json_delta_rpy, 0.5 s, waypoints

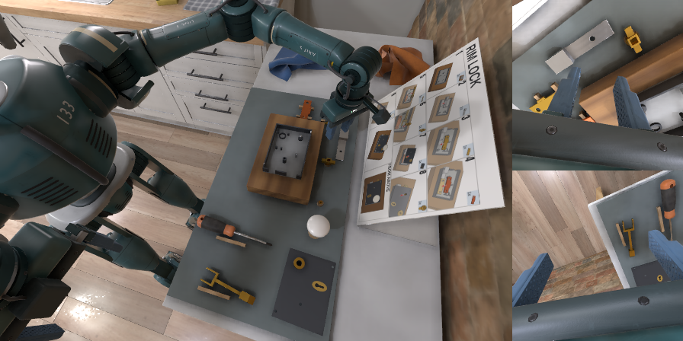R 329 -145 296, 0 1 -100, 0 100 1, 110. L 557 404 99, -1 1 -100, -59 -81 -1, 39. Base. Camera 577 -42 656, -27 39 -88, 89 44 -7

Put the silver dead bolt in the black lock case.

{"right": {"position": {"x": 0.2, "y": -0.1, "z": -0.1}}, "left": {"position": {"x": 19.6, "y": 42.9, "z": -26.5}, "rotation": {"roll": -0.2, "pitch": 0.4, "yaw": -40.9}}, "base": {"forward": -0.2, "left": -0.1, "turn_left": 0.0}}
